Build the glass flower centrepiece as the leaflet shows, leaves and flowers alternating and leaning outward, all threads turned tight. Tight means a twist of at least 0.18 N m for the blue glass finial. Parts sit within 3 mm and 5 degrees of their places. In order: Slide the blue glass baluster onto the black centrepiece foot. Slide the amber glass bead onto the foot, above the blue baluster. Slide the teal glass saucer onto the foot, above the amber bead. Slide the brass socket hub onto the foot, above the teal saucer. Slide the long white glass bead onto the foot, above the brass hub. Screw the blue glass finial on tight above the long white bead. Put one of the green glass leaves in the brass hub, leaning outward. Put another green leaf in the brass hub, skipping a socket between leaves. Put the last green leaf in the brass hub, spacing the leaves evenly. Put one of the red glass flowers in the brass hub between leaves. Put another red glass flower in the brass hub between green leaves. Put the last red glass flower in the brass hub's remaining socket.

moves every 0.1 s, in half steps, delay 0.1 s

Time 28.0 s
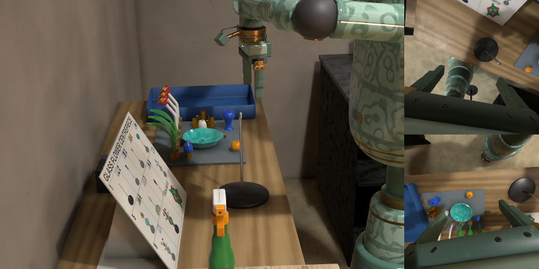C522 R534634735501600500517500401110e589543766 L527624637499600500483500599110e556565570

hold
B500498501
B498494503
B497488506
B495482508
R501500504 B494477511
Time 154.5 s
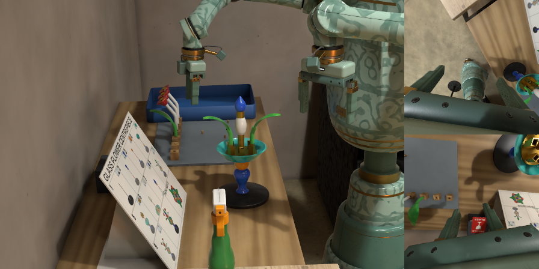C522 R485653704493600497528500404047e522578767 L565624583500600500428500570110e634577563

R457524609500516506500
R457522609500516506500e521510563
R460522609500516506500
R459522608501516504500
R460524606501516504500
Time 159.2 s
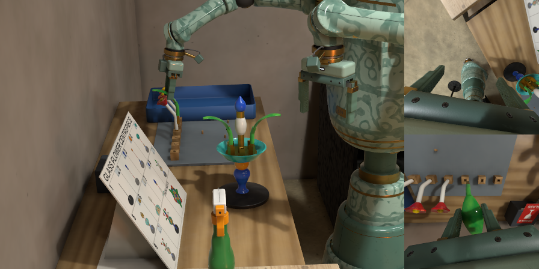C522 R466664751483598495532501405040e531588794 L565624583500600500428500570110e634577563

R544472439501402499500e500494500
R544472439500400500500e497498497
R545472440500402500500e496498493
R547474442501402499500e491498484
R544470442500400500500e488492478
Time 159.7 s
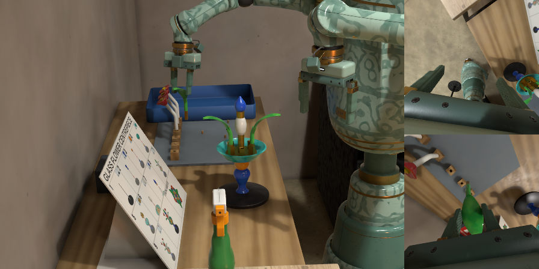C522 R478656735494598484595501467040e532588795 L565624583500600500428500570110e634578563

R545474443500400500500
R545472443500400500500
R547474445501400499500
R545472443500402500500
R544472445500402500500
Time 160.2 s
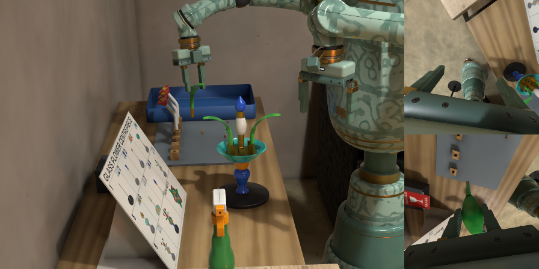C522 R490649720509599486583500556040e528587787 L565624583500600500428500570110e634578563

R544472447500400500500
R544472447500400500500e480488444
R544472447500402500500
R542472449500402500500
R541472447500402500500
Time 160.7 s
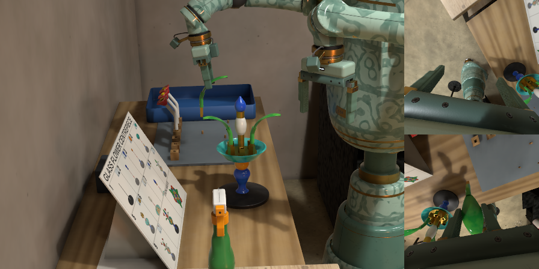C522 R502642706517599499506500600040e523585774 L565624583500600500428500570110e634577563

R540472446500402500500
R540472446500402500500
R540472449500402500500
R538472447500402500500
R537474446500402500500
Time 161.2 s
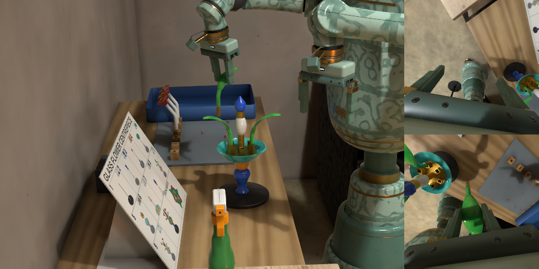C522 R512635692511599513424500565040e520584757 L565624583500600500428500570110e634577563

R535480444500406500500
R534488446500416500500
R522506457500444500500
R511522471500474500500
R502520484
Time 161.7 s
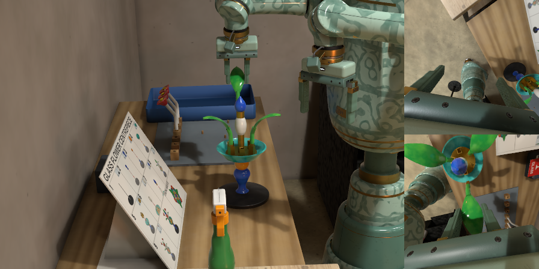C522 R520633678501598518400500500040e521586742 L565624583500600500428500570110e634577563

hold
hold
hold
R501514499
R502528496
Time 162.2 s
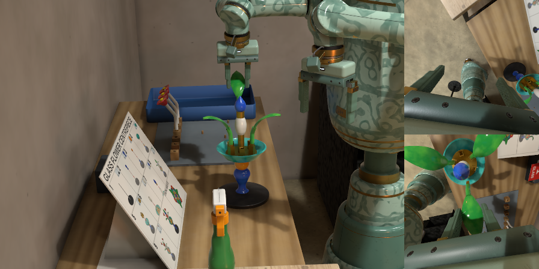C522 R520635677500599517400500499040e521588739 L565624583500600500428500570110e634577563

R502538493
R502538490500498500500
R502528493
R502516496
R501514499
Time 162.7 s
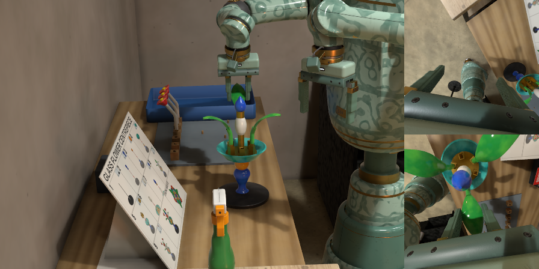C522 R520644675500598517400501498040e521595738 L565624583500600500428500570110e634578563

R501516499
R501522499
R500526500
R500526500
R501524501
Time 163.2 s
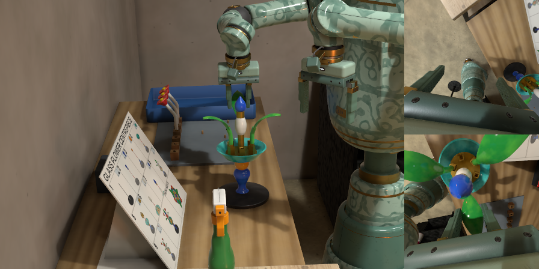C522 R520649675500598517400501499040e522599737 L565624583500600500428500570110e634578563

R501514501
hold
hold
R500500500500500500510
hold
hold
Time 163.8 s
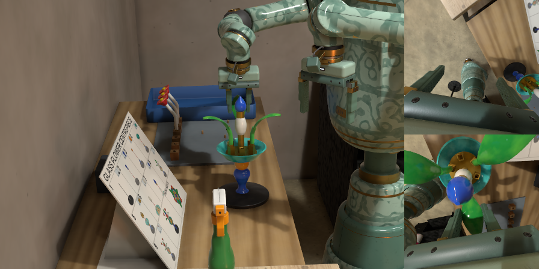C522 R520652675500598517400501498050e522602737 L565624583500600500428500570110e634577563

R501498501
hold
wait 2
R500480497
R499460496500504500474
R494448506500518500500
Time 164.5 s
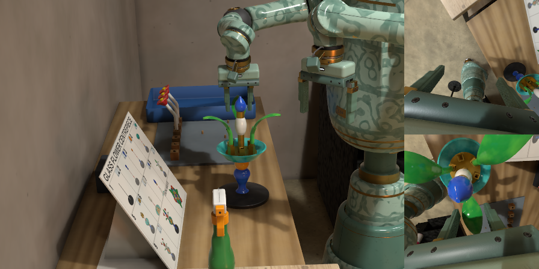C522 R520649674500599517400501499050e522601737 L565624583500600500428500570110e634578563

R487450521497538500500
R476466545497564500500
R469486563497584500500
R467498570496592501500
R466500571497594503500
